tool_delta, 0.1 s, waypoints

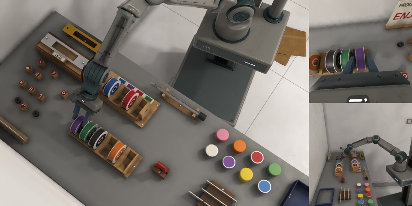R -272 1343 479, -35 80 -49, -81 0 59, 37. Camera 1437, 1 93 38, 100 -1 0

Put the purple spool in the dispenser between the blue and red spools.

R500500506500500500500
